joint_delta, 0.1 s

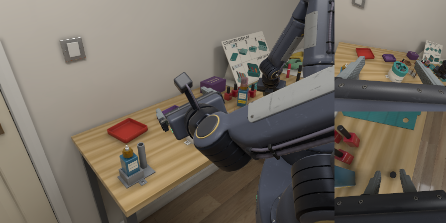R joints 34 8 -18 133 79 -33 135, 203 -539 74, -6 -58 -81, -100 10 0, 40. L joints 9 -15 -4 139 84 51 68, 368 121 323, 63 -76 -16, -70 -65 30, 110. Torso joints 502. Base. Camera 162 572 564, 43 -77 -47, -89 -45 -7

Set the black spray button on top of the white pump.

R515509489496460514521500 B500500500
